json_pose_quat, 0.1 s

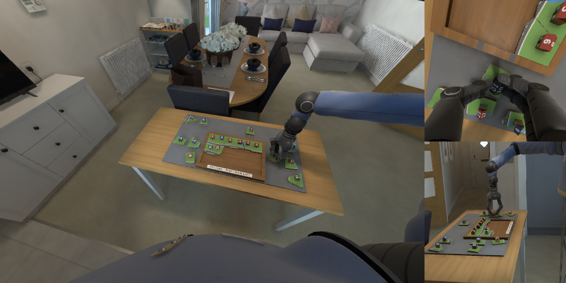R 598 -393 62, 0 1 -100, 100 3 0, 11, tips 0 -16 175, 15 14 175, -15 21 178. Base. Camera 133 -10 762, 64 -1 -77, -2 -100 -1
{"arm": {"position": [0.598, -0.393, 0.062], "rotation": [0.003, -0.696, -0.719, -0.002], "gripper": 0.011, "thumb": [0.000, -0.016, 0.175], "index": [0.015, 0.014, 0.175], "middle": [-0.015, 0.021, 0.178]}, "base": [0.000, 0.000, 0.000]}

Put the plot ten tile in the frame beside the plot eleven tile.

{"arm": {"position": [0.601, -0.380, 0.087], "rotation": [0.004, -0.640, -0.768, -0.002], "gripper": 0.000, "thumb": [0.000, -0.009, 0.172], "index": [0.015, 0.013, 0.175], "middle": [-0.015, 0.009, 0.174]}}
